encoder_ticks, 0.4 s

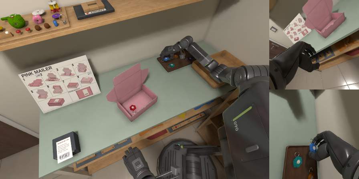R joints -10 45 45 90 50 -72 -42, 327 -673 919, 1 -31 -95, 100 5 0, 36, tips 15 22 124, 21 73 125, 4 73 125, -13 67 121, -27 69 109. L joints 60 56 -69 122 63 -51 16, 420 114 984, 9 -11 -99, -64 76 -14, 40, tips 15 -20 124, 21 -74 125, 4 -75 126, -12 -75 121, -28 -76 110. Torso joints 354. Base. Camera 387 203 1640, 15 -58 -80, -98 -20 -4
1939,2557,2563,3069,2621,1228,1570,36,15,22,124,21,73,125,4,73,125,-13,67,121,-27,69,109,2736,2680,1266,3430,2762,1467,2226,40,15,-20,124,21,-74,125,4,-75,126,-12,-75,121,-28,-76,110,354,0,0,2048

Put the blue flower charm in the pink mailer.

1900,2474,2526,3316,2538,1145,1726,21,16,34,122,21,65,124,5,69,124,-13,68,122,-27,70,109,2735,2679,1265,3430,2760,1468,2227,40,15,-19,124,21,-74,125,4,-74,125,-12,-75,121,-28,-77,110,354,0,0,2048
